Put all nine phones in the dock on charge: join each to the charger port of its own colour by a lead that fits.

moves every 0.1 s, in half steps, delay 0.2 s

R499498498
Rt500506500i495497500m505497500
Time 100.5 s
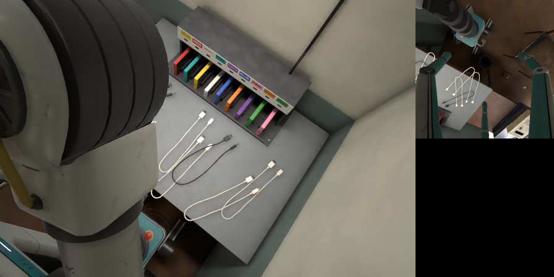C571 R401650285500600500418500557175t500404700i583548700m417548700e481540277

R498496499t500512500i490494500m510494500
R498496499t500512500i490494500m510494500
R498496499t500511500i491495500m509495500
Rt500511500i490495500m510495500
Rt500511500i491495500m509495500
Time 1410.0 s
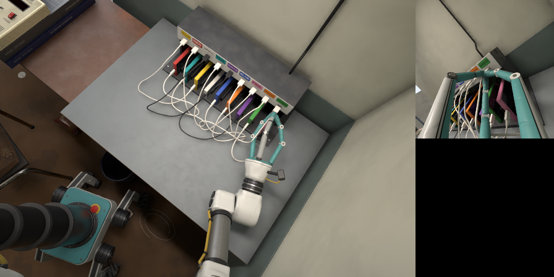C571 R565676329531485594536593503000t500494699i502501697m496506700e502626204

hold
R499494504500502500500
R499494504497510503500
R497492505493516504500
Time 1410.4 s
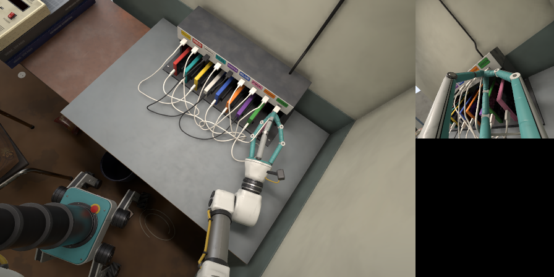C571 R565676329531485594536593503000t500494699i502501697m496506699e502626204

R495492504493514504500
Rt500510497i495498498m511490495
Rt500511496i494497497m512489494
Rt500508497i497499499m509491496
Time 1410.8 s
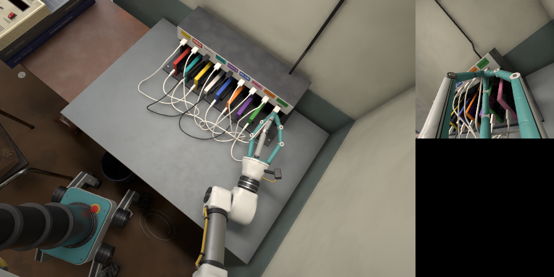C571 R565676329538488592534594498000t500494699i502501697m497506699e500625201

Rt500509497i496498498m510490495
Rt500510497i494497498m512489495
R499496504500502500500t500512496i493496497m513489494
R497494505496508501500t500513495i491495496m514488493
R497492505493514504500t500514495i490495496m515487492e494500487
R495492506493514504500t500515494i489494495m517486491e495500489
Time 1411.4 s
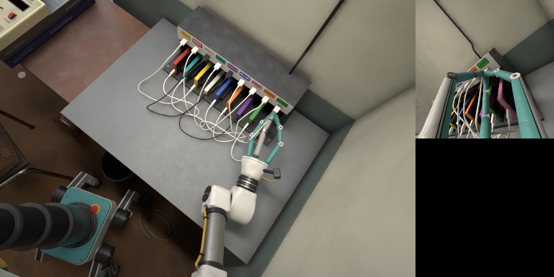C571 R565676329539489592534594497000t500494699i502501697m497506700e500625201

hold
hold
hold
hold
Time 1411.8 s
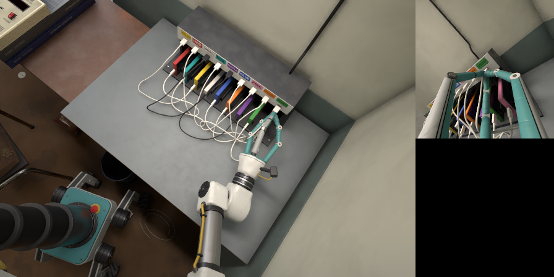C571 R565676329545493589531595492000t500495699i502501697m498506699e499625198

hold
Rt500512495i490496496m513487493
R498494501
R499494502500502500500t500516493i485493494m518485490
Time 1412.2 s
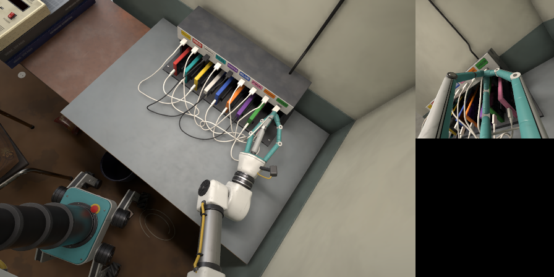C571 R565676330545493589531595492000t500495699i504500697m499506699e499625198

R497494505498504501500t500515494i487494495m516486491
Rt500517494i485493494m518484490
Rt500518493i482492493m520483489
R499494502
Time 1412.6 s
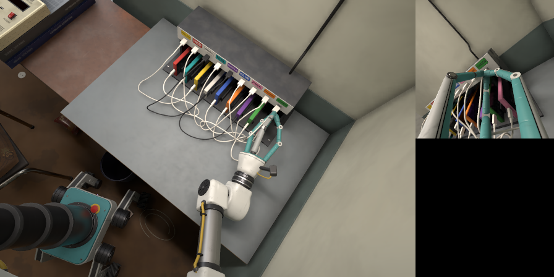C571 R565676330546493589531595491000t500495699i504500697m499506699e499626198

hold
hold
R499494504
R500494506
hold
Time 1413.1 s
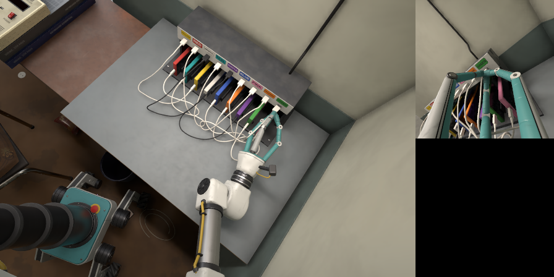C571 R565676330547494588530595490000t500495699i504500697m500505699e499625198

hold
hold
hold
hold
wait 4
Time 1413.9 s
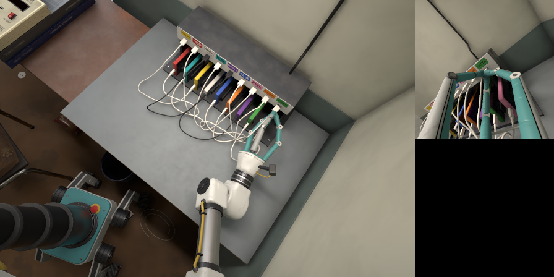C571 R565676330547494588530595490000t500495699i504500696m500505699e499626198

hold
hold
hold
Ri482492492
hold
R502496506
R502496508
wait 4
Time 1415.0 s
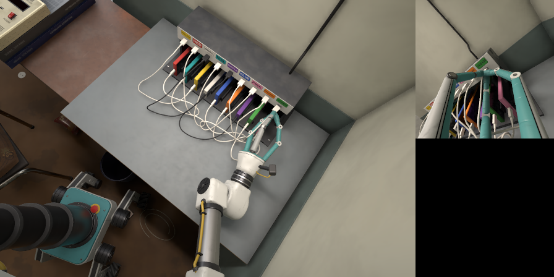C571 R565676330547494588530595490000t500495699i504499696m500505699e499626198

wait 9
R502492508
hold
hold
hold
R502492508
hold
hold
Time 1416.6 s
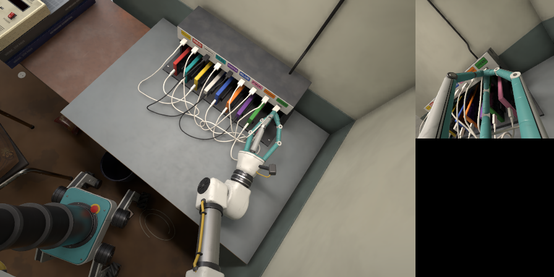C571 R565676330547494588530595490000t500495699i504499696m500505698e499626198

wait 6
R503490510
hold
R505490511
hold
hold
hold
hold
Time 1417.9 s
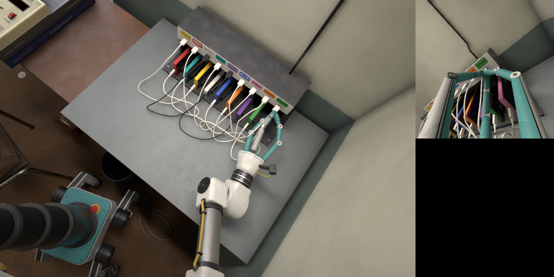C571 R565676331547494588530595490000t500495699i505499696m501505698e499626199

hold
R503492512
hold
hold
hold
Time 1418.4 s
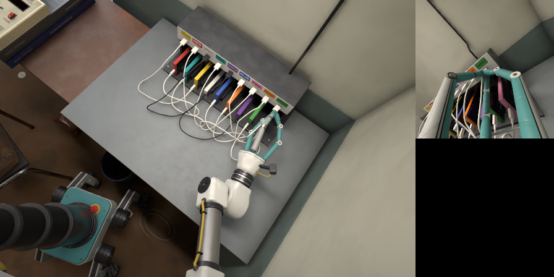C571 R565676331547494588530595490000t500495699i505499696m501505698e499626199

R501490510505500503500t500520492i480493492m519484489
R501488510509500508500m519483489
hold
R501490510
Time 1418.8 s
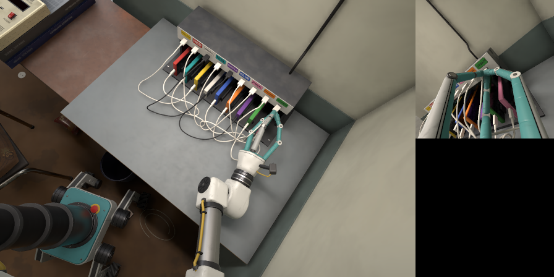C571 R565676331547494588529595492000t500495699i505499696m502505698e499627199

hold
hold
R501490510506500507500
R501490510510500512500
hold
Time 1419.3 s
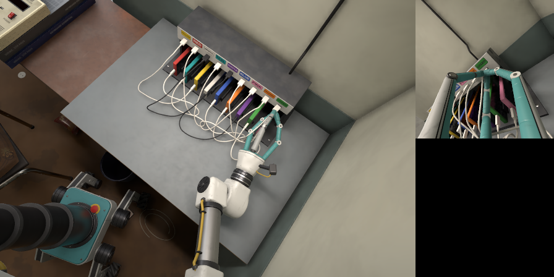C571 R565676331547493588526596493000t500495699i505499696m502506697e498627199

hold
Rm516483490
hold
hold
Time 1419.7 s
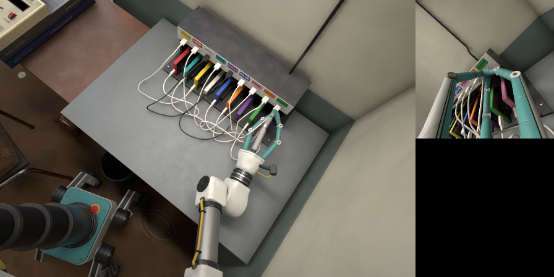C571 R565675331547492588522598497000t500495699i506497696m505505696e498628199

R500494508493500490500
R500494508486500481500
R500494506486500481500
R502494506
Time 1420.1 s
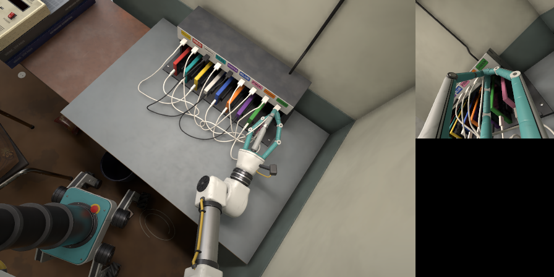C571 R565675331547492588522597497000t500495699i506497697m505505696e498628199

R500494506496500493500
hold
hold
hold
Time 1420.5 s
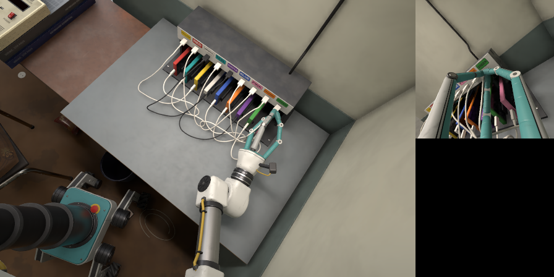C571 R565675331547494588530595491000t500495699i506497697m505505696e499627199

R500494506493498490500
R500494506489498483500
R500494506489500483500
hold
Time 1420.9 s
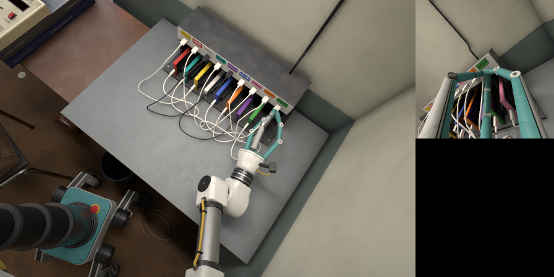C571 R565675331547494588533594489000t500495699i506497697m505505696e499627199

R500494506496500495500
hold
hold
R500494506507500508500
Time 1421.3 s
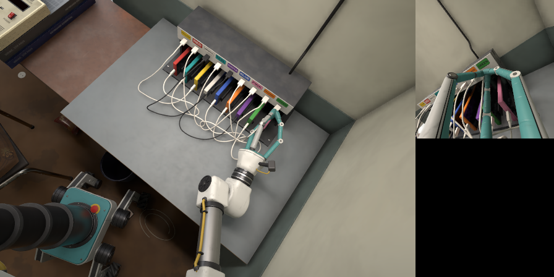C571 R565675331546495588538591485000t500495699i506497697m505505696e499626198

R500496508513500515500
R500496508513500515500
hold
hold
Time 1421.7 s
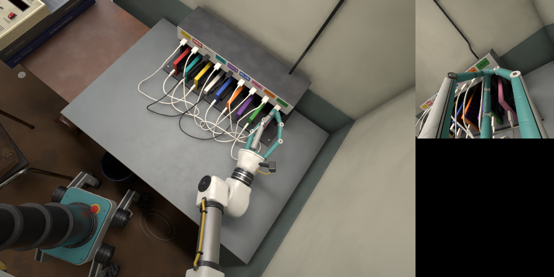C571 R565675331547494588533594489000t500495699i506497697m505505696e498627199

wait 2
R502494508
hold
R503494510
hold
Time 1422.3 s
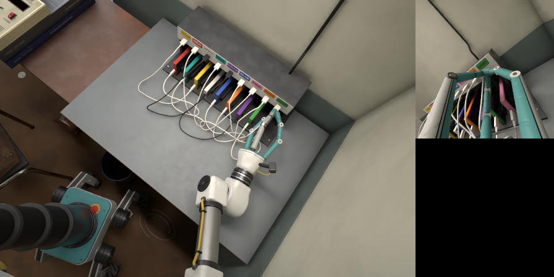C571 R565675332547493588531595491000t500495699i506497697m506505696e498627199

hold
hold
R500498506
R499498502
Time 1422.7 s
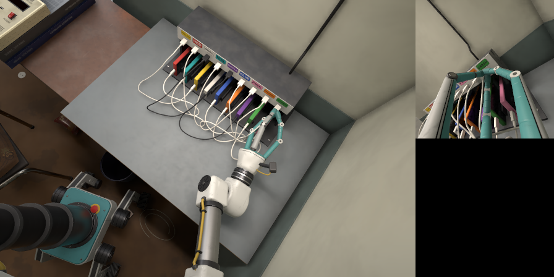C571 R565675332547493588531595491000t500495699i507497697m506505696e498627199

hold
hold
R499498502
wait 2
R498498501
R497498497
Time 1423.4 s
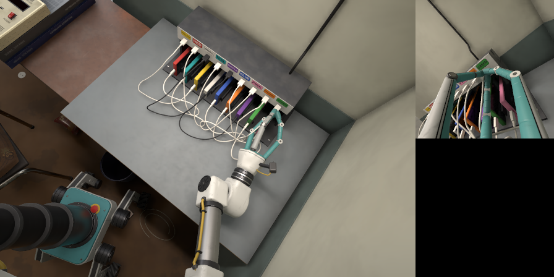C571 R565675331547493588531595491000t500495699i507497697m506505696e498627199

hold
Ri478494491
Rt500514494i485498495m508487495
Rt500509496i491502498m502491498
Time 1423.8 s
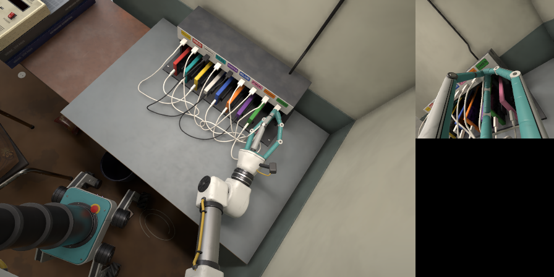C571 R565675331547493588531595491000t500495699i507497697m506505696e498627199

Rt500509497
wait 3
R498496501
R499498502
hold
Rt500511496i490500498m505489497
Rt500513495i487498496m507488495
Rt500515494i485497495m509487494
Rt500516493i482496494m512485493
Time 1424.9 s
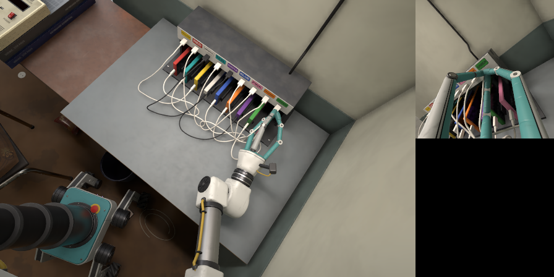C571 R565675331547493588531595491000t500495700i507498697m505506697e498627199

Rt500518492i480495492m514484491
R498496501t500520491i478493491m516483490
R497496497m515483490
hold
Rt500516493i481496493m511485492
Rt500510497i488500497m504490497
Rt500508497i490502498m501491498
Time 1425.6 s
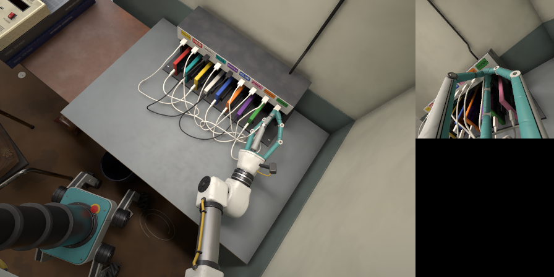C571 R565675331547493588531595491001t500495699i507497697m505505697e498627198

hold
Rt500510496i488500497m504489496
Rt500512495i486498496m507488495
Rt500510496i488499497m506491496
R498496501t500501498i497504499m496497499
Rt500490500i506509502m485503502
Rt500487500i509511502m481505502
Rm484503502
Rm489501501
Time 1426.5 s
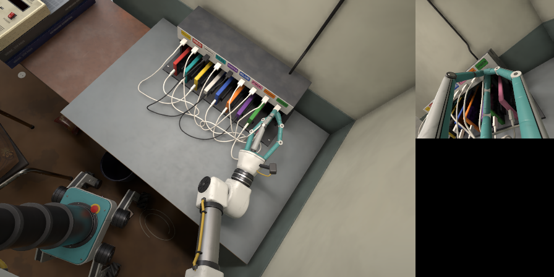C571 R566676331547493588531595491007t500489699i510503698m497508698e498627198

R495496497m496499500
R496496493m499499500
R494496487m501499500
R495494483e508484493
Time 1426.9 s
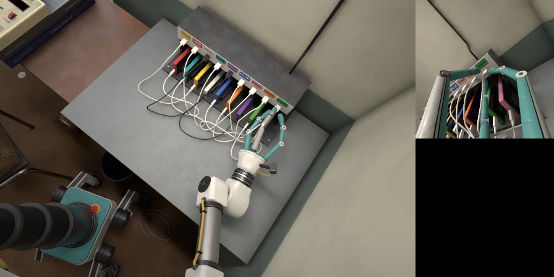C571 R565676331547493588531595491024t500481699i516509699m483509700e498627198

R493494477m501500500
R493494471
R494494464
R491496457
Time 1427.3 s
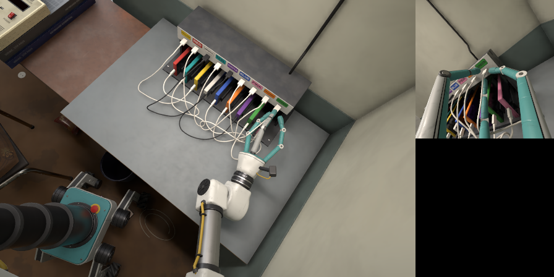C571 R565675328547493588531595491024t500481699i516509699m484509700e499624196

R493496454
R493494454
R493492462500500500500
hold
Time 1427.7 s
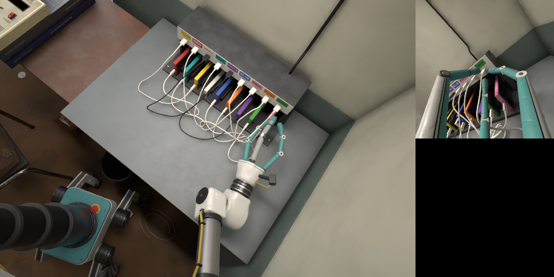C571 R564675322547494588531595491024t500481699i516509699m484509700e499620193

hold
R496498495
hold
hold
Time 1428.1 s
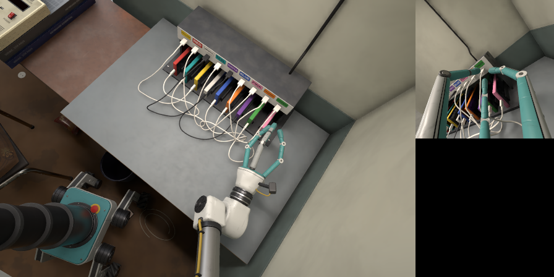C571 R564675318547494588531595490024t500481699i516509699m484509700e499618191

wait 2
R497496505497500497500
R497496509494502493500
R498496515489504491500
R497496520486504489500
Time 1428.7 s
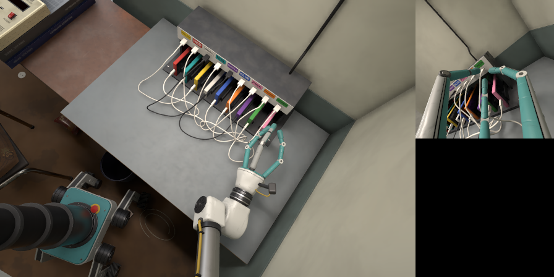C571 R564675318547494588532594489024t500481699i516509699m484509700e499619191

R497496526483504486500
R496496528481504485500t500502500i498499500m502498500
R496498530483506486500i496498499m504497499
R494498531486504487500t500509497i489494496m512493496
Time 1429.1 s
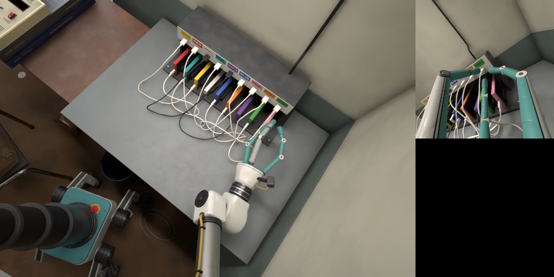C571 R564675322549498587538591481023t500482699i516509699m485509700e499619192

R493498531490502493500t500501500i499500500m502499500
R491498528t500506498i493496498m508496497
R492498523t500497502i505503502m494504502
R493498519i504502502
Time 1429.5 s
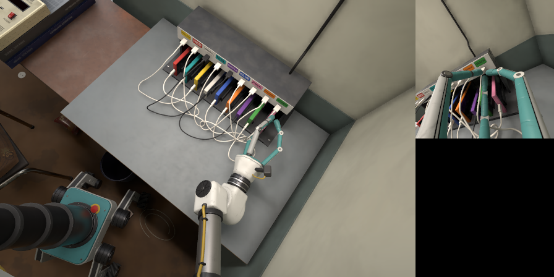C571 R564676327550501586542587474009t500487698i510506698m492505698e500620194

Rm492504503
hold
Rm499500500
hold
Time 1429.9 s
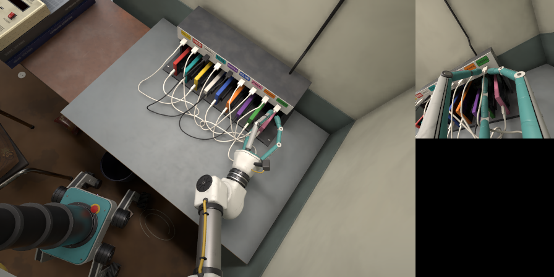C571 R563676329550502586542587474017t500485700i513507700m487508700e500621195

hold
R496496501t500505500i495497500m504497500
Rm504498500
Rt500505500m504498500
Rt500503499i496498499m504498499
Rt500510496i488493495m512493495
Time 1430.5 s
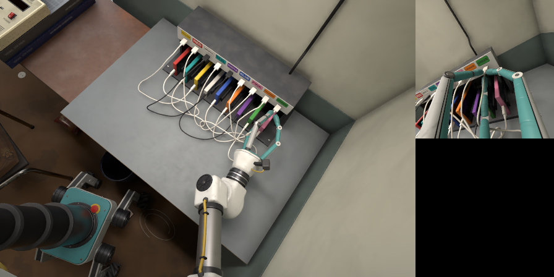C571 R563676329550502586542587474009t500490700i509505700m490506699e500621196

Rt500502499i497498499m502499499
Rt500498501i502501501m499501501
Ri503502501
Rt500498501
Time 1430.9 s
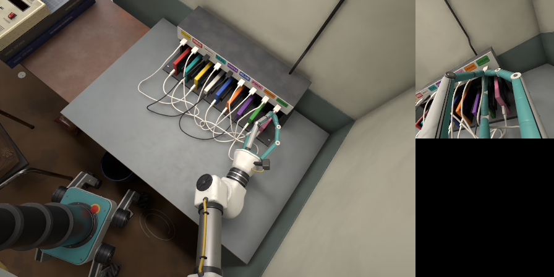C571 R563676330550502586542587474002t500492699i506503699m493504699e500621196

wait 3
R498494501i499500500
R501494502
R501494504
R503494503t500501500
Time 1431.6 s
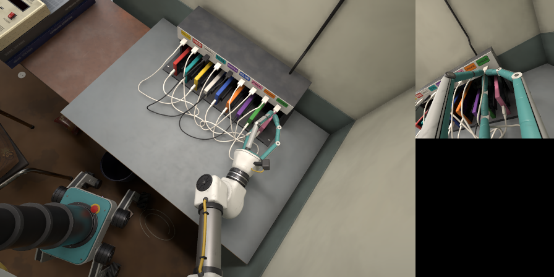C571 R563676330550502586542587474006t500491699i508505700m492505699e501621196

R501494504m500499500
R503494503
R502494506m501499500
R502494506
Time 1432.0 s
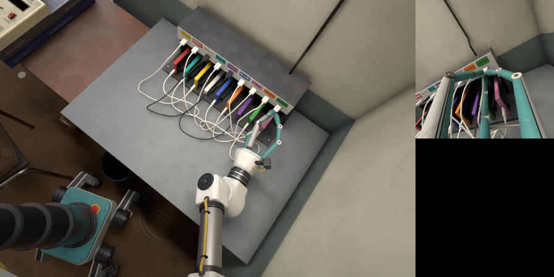C571 R564676330550502586542587474005t500492699i507505700m492505700e501621196

R501494504
hold
hold
hold
